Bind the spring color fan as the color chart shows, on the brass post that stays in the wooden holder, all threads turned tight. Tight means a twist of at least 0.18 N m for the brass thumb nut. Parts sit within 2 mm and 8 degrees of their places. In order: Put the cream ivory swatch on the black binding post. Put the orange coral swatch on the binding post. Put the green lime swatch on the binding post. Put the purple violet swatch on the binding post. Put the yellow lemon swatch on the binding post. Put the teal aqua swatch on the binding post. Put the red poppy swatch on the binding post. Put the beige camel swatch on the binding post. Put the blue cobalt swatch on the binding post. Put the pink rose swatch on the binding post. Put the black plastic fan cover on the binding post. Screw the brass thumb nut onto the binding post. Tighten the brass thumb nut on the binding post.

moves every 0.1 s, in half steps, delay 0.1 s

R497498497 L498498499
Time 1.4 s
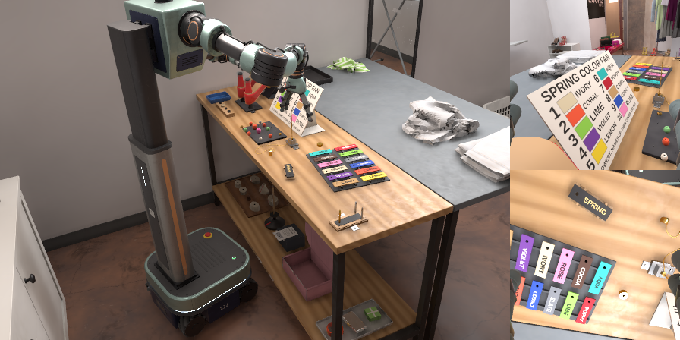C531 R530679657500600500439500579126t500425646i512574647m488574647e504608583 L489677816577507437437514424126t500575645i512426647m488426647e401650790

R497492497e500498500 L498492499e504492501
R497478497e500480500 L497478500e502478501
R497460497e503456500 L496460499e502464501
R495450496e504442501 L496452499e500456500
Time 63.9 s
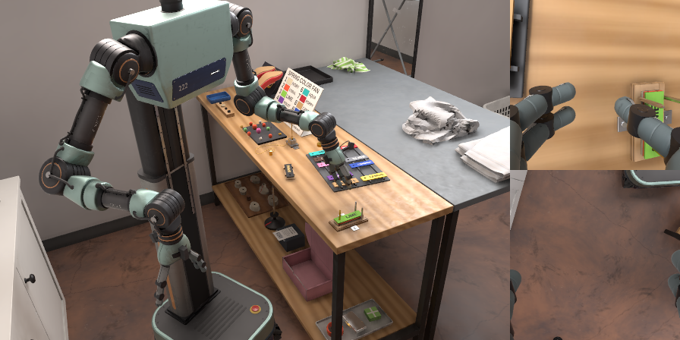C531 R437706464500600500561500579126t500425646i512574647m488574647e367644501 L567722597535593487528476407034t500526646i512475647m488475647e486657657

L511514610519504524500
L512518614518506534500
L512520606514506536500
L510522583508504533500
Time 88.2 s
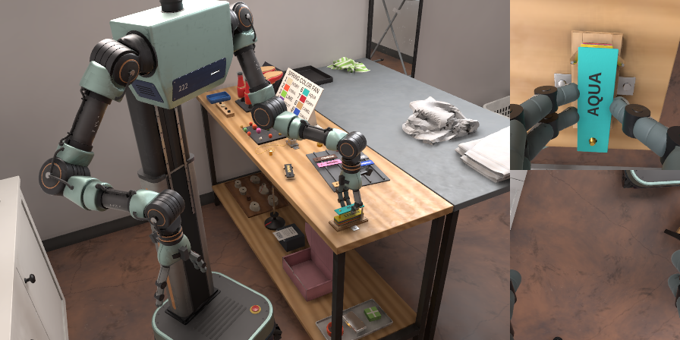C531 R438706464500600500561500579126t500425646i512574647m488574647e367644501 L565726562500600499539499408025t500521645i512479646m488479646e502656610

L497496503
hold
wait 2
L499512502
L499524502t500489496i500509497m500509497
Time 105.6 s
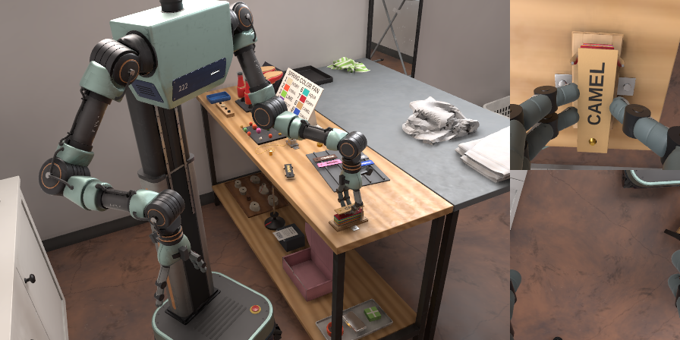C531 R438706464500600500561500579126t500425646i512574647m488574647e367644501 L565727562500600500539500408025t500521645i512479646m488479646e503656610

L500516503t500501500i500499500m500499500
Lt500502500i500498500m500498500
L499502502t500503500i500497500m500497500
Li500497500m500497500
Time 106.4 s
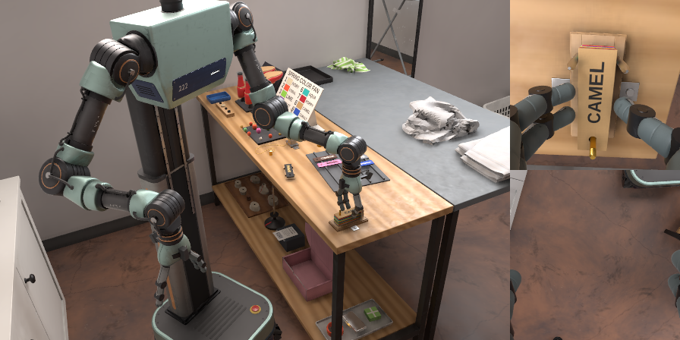C531 R438706464500600500561500579126t500425646i512574647m488574647e367644501 L565729562500600500539500408034t500526645i512475646m488475646e503656610

L510446538494502489500t500496500i500503500m500503500
L519456570487502481500t500501500i500501500m500499500
L527478597484504473500t500494499i500505499m500505500
L532496610484506467500t500501500i500499500m500500501
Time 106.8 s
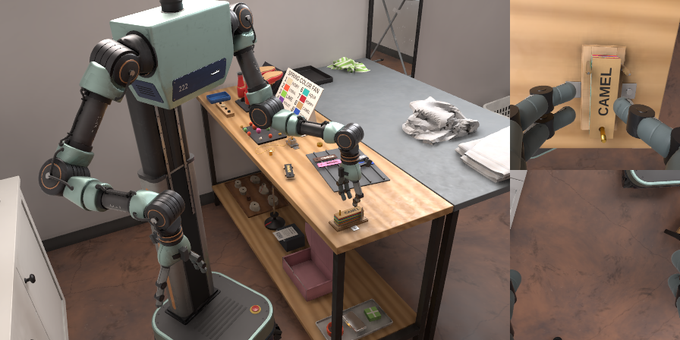C531 R438706464500600500561500579126t500425646i512574647m488574647e367644501 L567720568507600496538493408032t500525645i512476647m488475646e499659619

L532510613487504463500i500499500
L532510607493504462500t500503501m500498500
L531510604501504469500
L533510605508502478500
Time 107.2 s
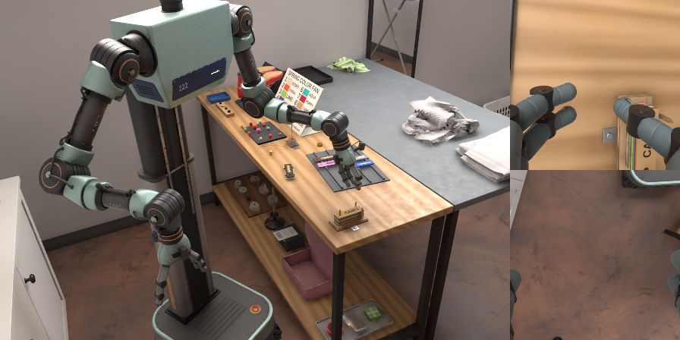C531 R438706464500600500561500579126t500425646i512574647m488574647e367644501 L574721590531594487531477408032t500525645i512476646m488476647e493659646

L534510604512502486500
L536512605514502493500
L536510605514502502500
L536510605515502510500
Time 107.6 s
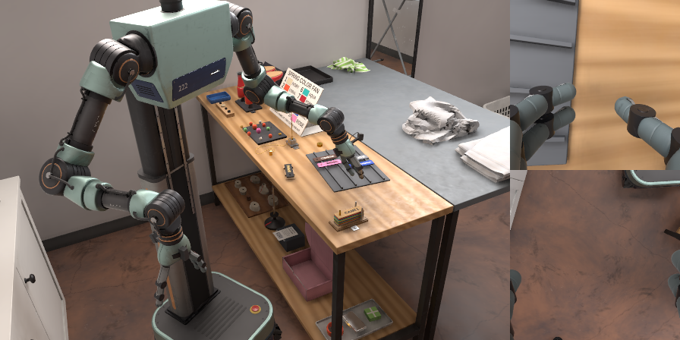C531 R438706464500600500561500579126t500425646i512574647m488574647e368644501 L582723614541591494526482405034t500526646i512476646m488475646e498651666

L536510605514502520500
L537510604511502530500
L540512604507504538500
L537514598504504541500
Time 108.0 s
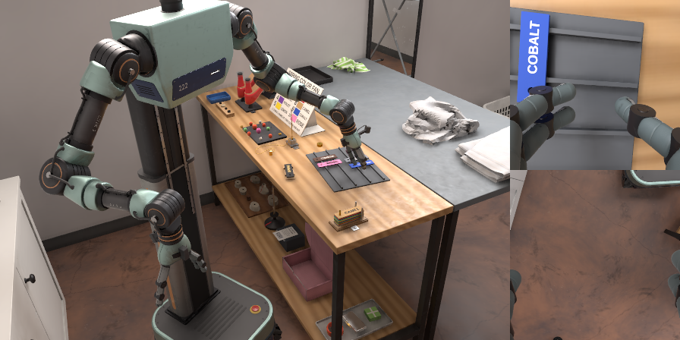C531 R438706464500600500561500579126t500425646i512574647m488574647e367644501 L590726636525597501527494404034t500526646i512476646m488475646e511643671

L528518575500502537500
L516518546498502530500
L504512522497502519500
L498504506
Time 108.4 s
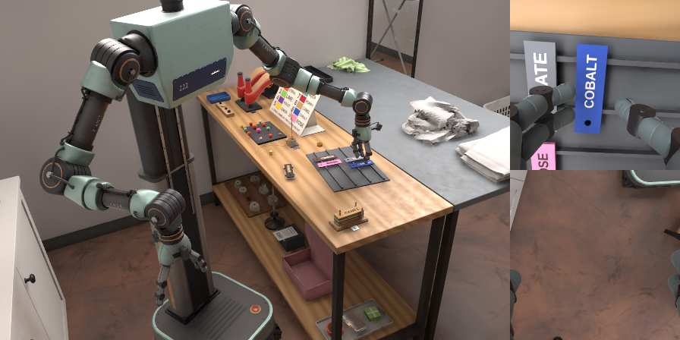C531 R438706464500600500561500579126t500425646i512574647m488574647e367644501 L595730650501600500525500403034t500526646i512476646m488475646e522640663

hold
hold
hold
hold
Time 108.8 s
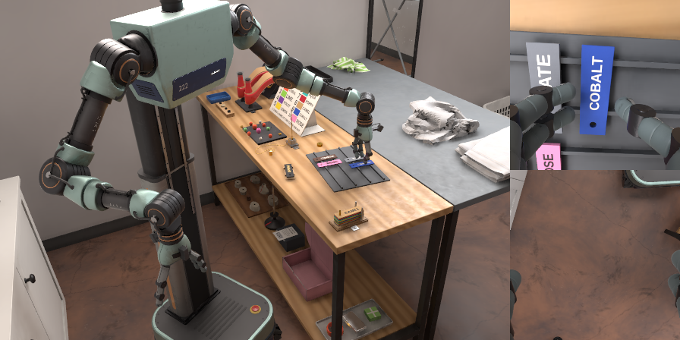C531 R438706464500600500561500579126t500425646i512574647m488574647e367644501 L594730650500600500525500403034t500526646i512476646m488475646e522640663

hold
L498498499
hold
L497498500
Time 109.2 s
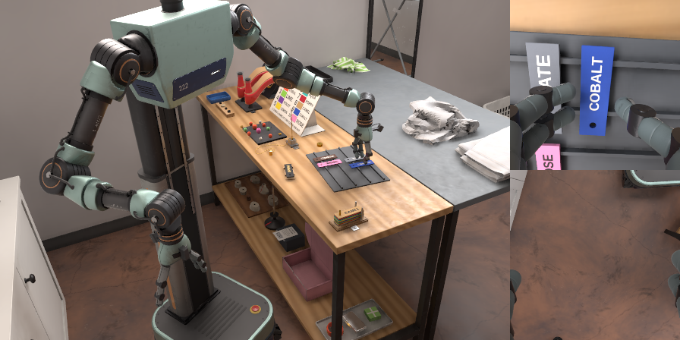C531 R438706464500600500561500579126t500425646i512574647m488574647e367644501 L595730650500600500525500403034t500526646i512476646m488475646e522641663

hold
hold
L497512500
L497526500
L499528502500502500500
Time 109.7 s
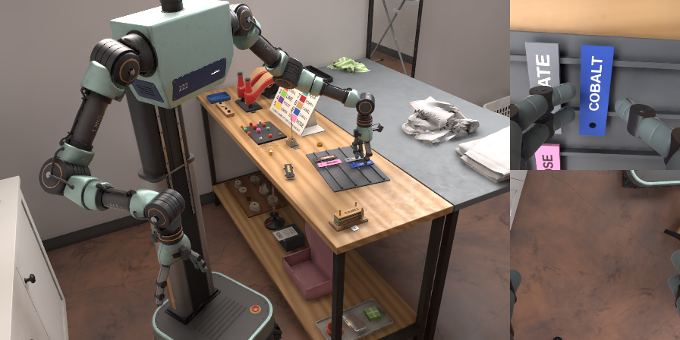C531 R438706464500600500561500579126t500425646i512574647m488574647e367644501 L594732650500600500525500403034t500526646i512476646m488475646e523641660

L499522502t500496500i500504500m500504500
L500514500t500495500i500505500m500505500
L497506500t500495500
L499498502t500497499i500502500m500502500
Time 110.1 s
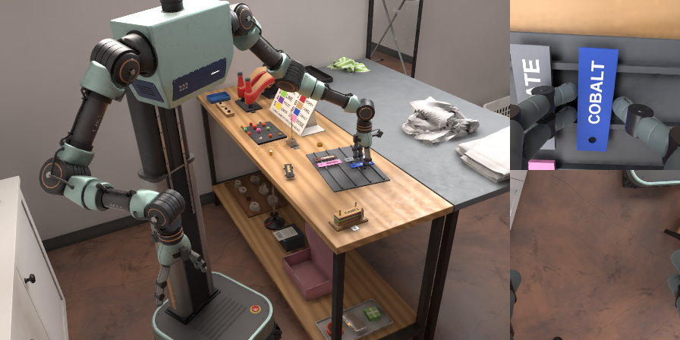C531 R438706464500600500561500579126t500425646i512574647m488574647e367644501 L594737650500600500524500403028t500523646i512478647m488478647e524642657

L497494500t500491497i500506498m500506498
L497474497t500485494i500511496m500510496
L493454486501498498500t500484494i500512496m500512496
L485450463501498490500i500513496m500512496
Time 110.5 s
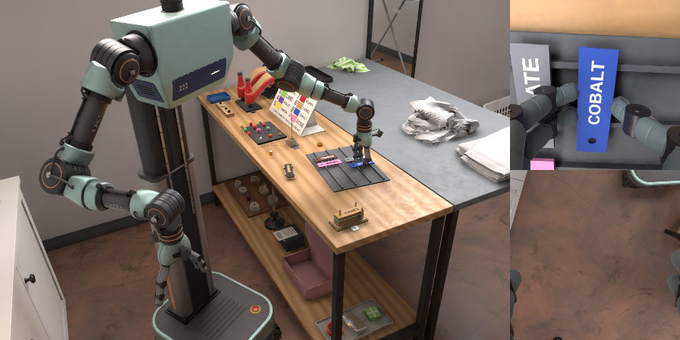C531 R438706464500600500561500579126t500425646i512574647m488574647e367644501 L594734649500600500524500403025t500521645i512479646m488479646e522641661

L473458437500496482500
L466466417501496472500
L461476405499496465500i500512496
L459484395493496462500
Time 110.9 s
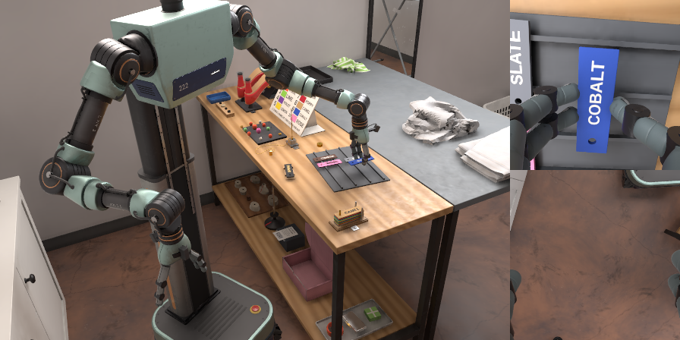C531 R438706464500600500561500579126t500425646i512574647m488574647e367644501 L590726638512599501526498404025t500521645i512480646m488479646e514643667

L457488394489496461500
L460486399487496470500
L462486398483496480500
L465486400482498493500
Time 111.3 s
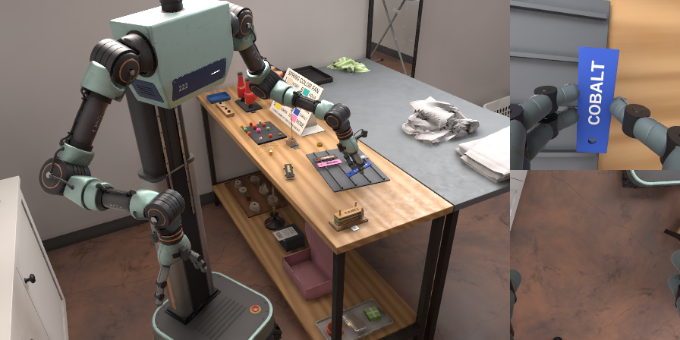C531 R438706464500600500561500579126t500425646i512574647m488574647e367644501 L582723614538592495527484405025t500521645i512480646m488479646e496653662

L464488398484498500500
L466486399486498507500
L466486399488498511500
L465488400493498520500
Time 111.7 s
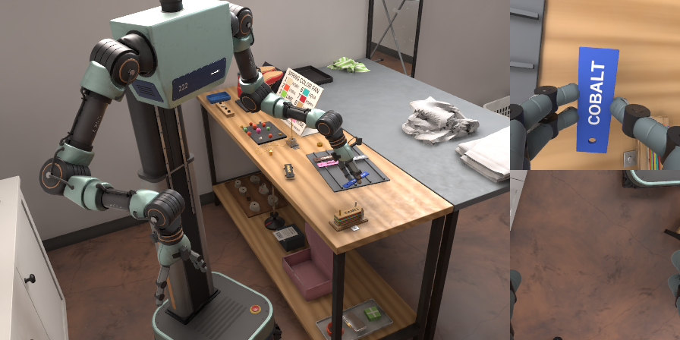C531 R438706464500600500561500579126t500425646i512574647m488574647e368644501 L575720592538592486529474408025t500521645i512480646m488479646e490660647

L464488398502498531500
L469492402510496538500
L472498401515496537500
L476510421516496533500
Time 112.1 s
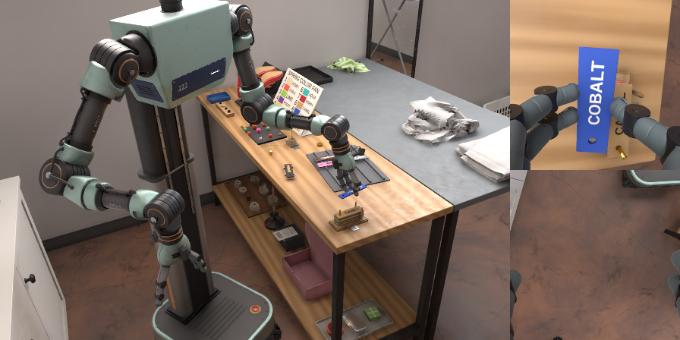C531 R438706464500600500561500579126t500425646i512574647m488574647e367644501 L568719571517598489537484408025t500521645i512480646m488479646e496660621

L485522453518498529500
L492522482513500519500
hold
hold
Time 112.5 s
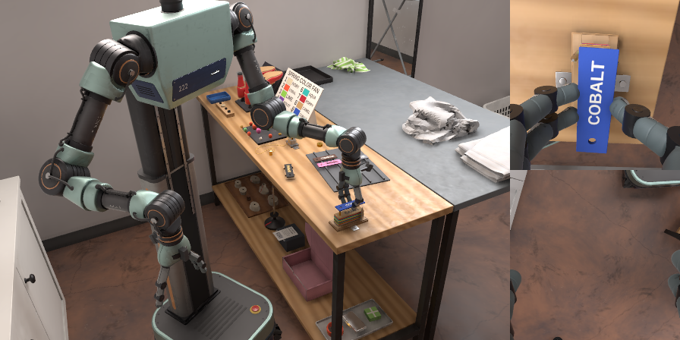C531 R438706464500600500561500579126t500425646i512574647m488574647e367644501 L565723561501600500539499408025t500521645i512480646m488479646e502656611

hold
hold
hold
hold
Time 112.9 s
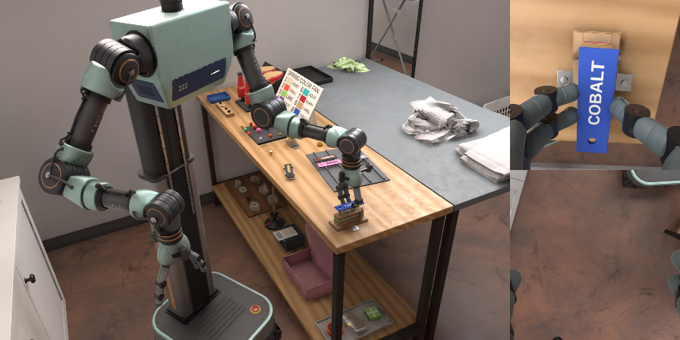C531 R437706464500600500561500579126t500425646i512574647m488574647e367644501 L565723561500600500539500408025t500521645i512480646m488479646e502656610

hold
L500498503
hold
hold
L500500503
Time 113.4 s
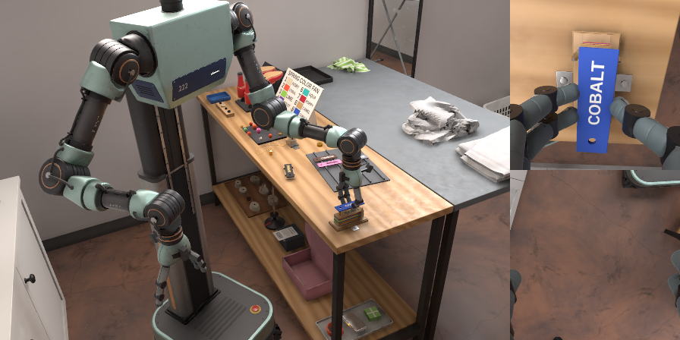C531 R438706464500600500561500579126t500425646i512574647m488574647e367644501 L565723561500600500539500408025t500521645i512480646m488479646e502656610

L500502503500498500500
L497504503
L497506503
L497508503
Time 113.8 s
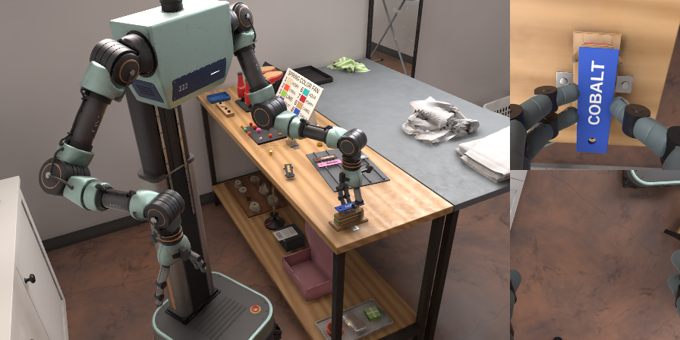C531 R438706464500600500561500579126t500425646i512574647m488574647e367644501 L565724562500600500540500408025t500521645i512480646m488479646e502656611

L499508502
L500508503
hold
hold
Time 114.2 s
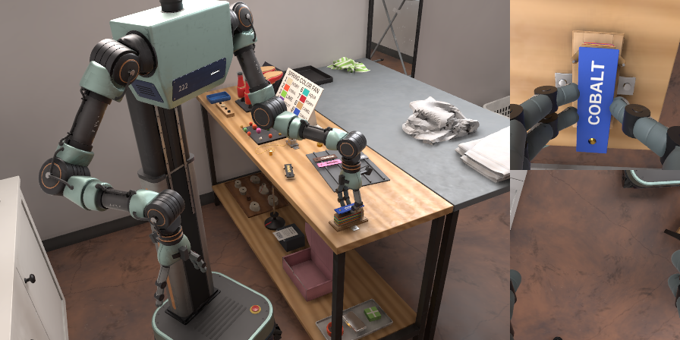C531 R438706464500600500561500579126t500425646i512574647m488574647e367644501 L565726562500600500540500408025t500521645i512480646m488479646e502656610

L499498502
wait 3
L499510502t500492498i500506498m500506498
L499518502t500501500i500501500m500501500
L500516503t500501500i500499500m500498500
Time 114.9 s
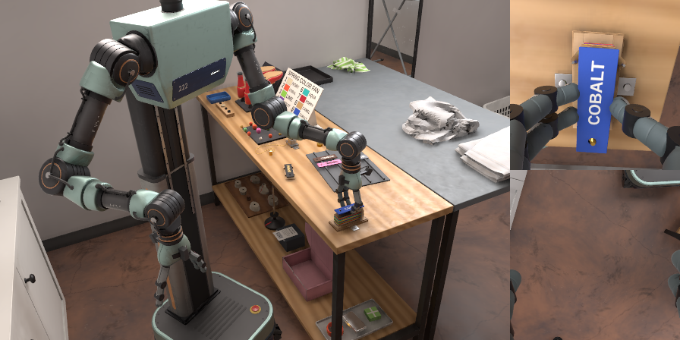C531 R438706464500600500561500579126t500425646i512574647m488574647e367644501 L564727562500600500540500408026t500522645i512479646m488479646e503656610

Lt500502500i500497500m500497500
Lt500503500i500496500m500496500
hold
hold
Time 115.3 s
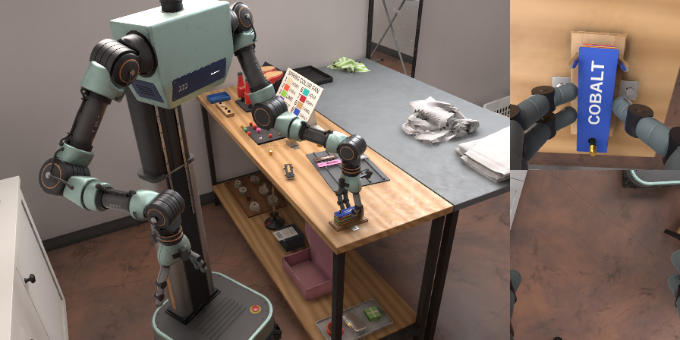C531 R438706464500600500561500579126t500425646i512574647m488574647e367644501 L565729562500600500540500408031t500524645i512477646m488476646e503656610

L499474502t500501500i500498500
L499450507t500499500i500501500m500501500
L499446541495500490500t500499500i500501500
L496464581487502481500i500501500
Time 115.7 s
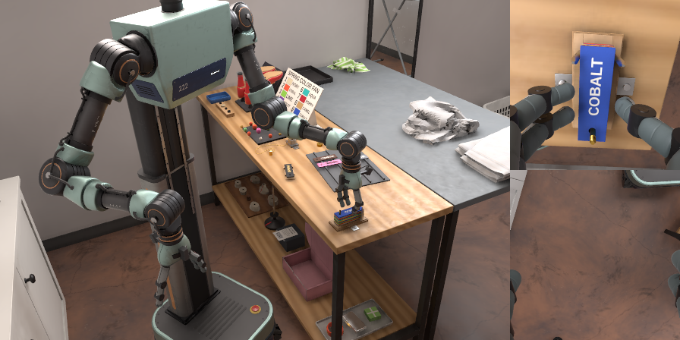C531 R438706464500600500561500579126t500425646i512574647m488574647e367644501 L565723562501600499540499408034t500526645i512475646m488475646e500658614

L493484608482504471500
L494498614482506466500
L494508617487506463500
L494512614493504462500
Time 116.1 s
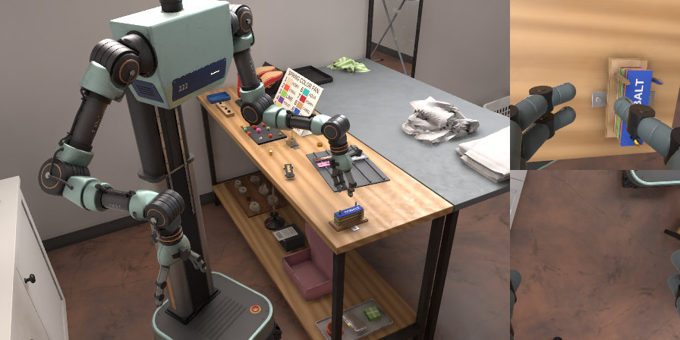C531 R437706464500600500561500579126t500425646i512574647m488574647e367644501 L564720584522597488535481408033t500525645i512475646m488476646e487661644

L495512610502504473500
L496510608510504485500t500501500
L499510608514502493500
L498512609515502497500
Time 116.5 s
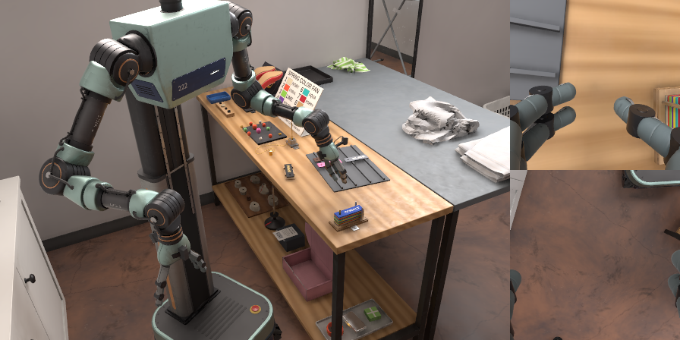C531 R438706464500600500561500579126t500425646i512574647m488574647e368644501 L564722606537592490528478407033t500526645i512475646m488476646e484653667

L496510611517502499500
L498510612517502502500
L499510611515502516500
L501512609511502530500
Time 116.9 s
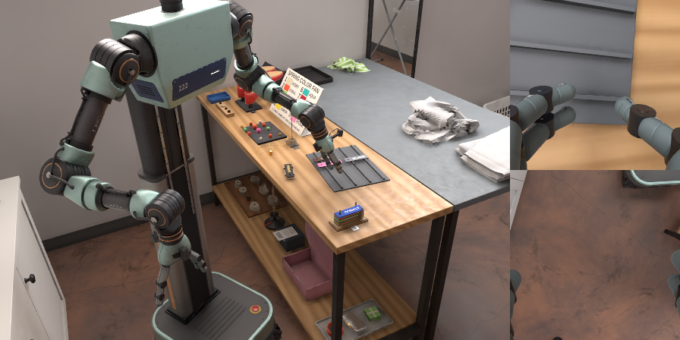C531 R438706464500600500561500579126t500425646i512574647m488574647e368644501 L563724626538593499527488405034t500526645i512475646m488476646e487645679

L502512605507504538500
L503516600503504540500
L503520579497504537500
L502520549494502532500
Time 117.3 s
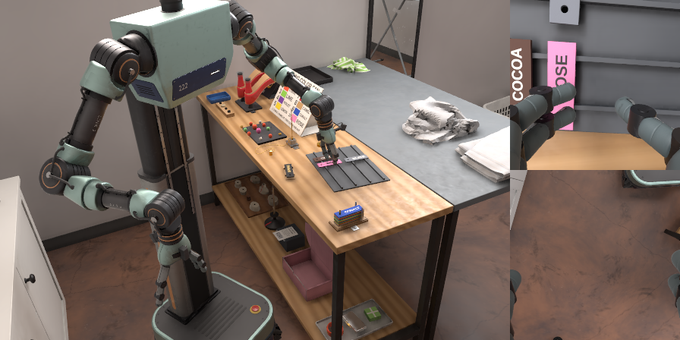C531 R438706464500600500561500579126t500425646i512574647m488574647e367644501 L563728651511599503526500403034t500526645i512475646m488476646e503629690

L500512521
L498502506499500507500
hold
hold
